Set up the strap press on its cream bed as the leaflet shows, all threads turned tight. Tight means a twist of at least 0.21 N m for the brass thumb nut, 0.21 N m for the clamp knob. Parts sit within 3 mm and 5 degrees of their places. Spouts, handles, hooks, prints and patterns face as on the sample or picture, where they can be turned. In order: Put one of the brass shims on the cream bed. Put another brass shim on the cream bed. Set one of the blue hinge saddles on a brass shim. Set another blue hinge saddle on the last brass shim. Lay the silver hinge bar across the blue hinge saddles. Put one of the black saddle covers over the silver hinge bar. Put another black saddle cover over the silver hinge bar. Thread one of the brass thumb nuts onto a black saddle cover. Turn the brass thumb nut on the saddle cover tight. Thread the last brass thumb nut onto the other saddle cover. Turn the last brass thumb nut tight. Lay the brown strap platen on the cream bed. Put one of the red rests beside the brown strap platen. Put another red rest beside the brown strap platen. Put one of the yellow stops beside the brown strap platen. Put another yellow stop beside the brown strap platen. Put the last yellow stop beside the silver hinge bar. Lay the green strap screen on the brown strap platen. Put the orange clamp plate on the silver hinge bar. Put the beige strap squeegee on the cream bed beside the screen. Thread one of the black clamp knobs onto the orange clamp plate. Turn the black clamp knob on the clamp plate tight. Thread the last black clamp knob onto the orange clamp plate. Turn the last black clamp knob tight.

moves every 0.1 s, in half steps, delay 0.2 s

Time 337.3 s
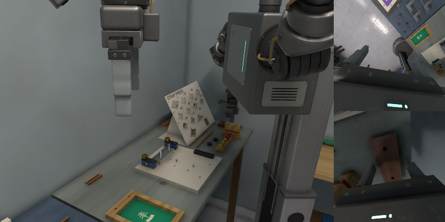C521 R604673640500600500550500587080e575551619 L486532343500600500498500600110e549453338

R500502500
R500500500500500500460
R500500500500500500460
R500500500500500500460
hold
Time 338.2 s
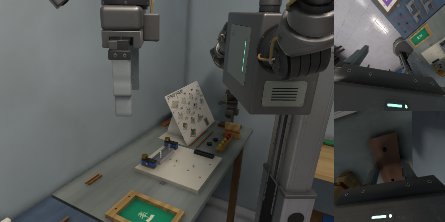C521 R604674640500600500550500587057e576553618 L486532343500600500498500600110e549453338

hold
hold
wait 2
R500482500
R500460500
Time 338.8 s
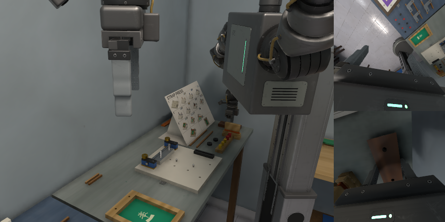C521 R604674640500600500550500587057e575553618 L486532343500600500498500600110e549453338

R500432500
R499412496
R487406482
R472414459
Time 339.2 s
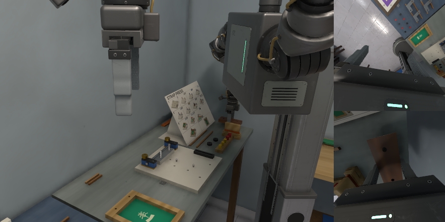C521 R604664640500600501550499587057e574544621 L486532343500600500498500600110e549453338

R455442432498500502500
R440470411
R433488402
R433494402
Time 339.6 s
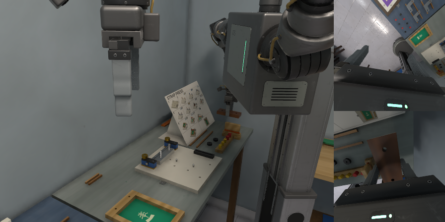C521 R597648629500600501550500587057e573523624 L486532343500600500498500600110e549453338

R433500404
R431504401
R433506400
R435506402
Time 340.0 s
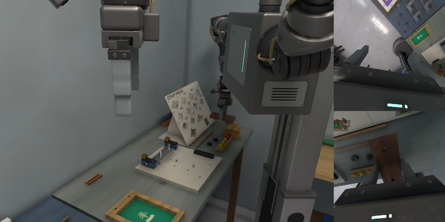C521 R582648607500600500550500587057e572517624 L486532343500600500498500600110e549453338

R431508401
R433510402
R433512402
R433514402
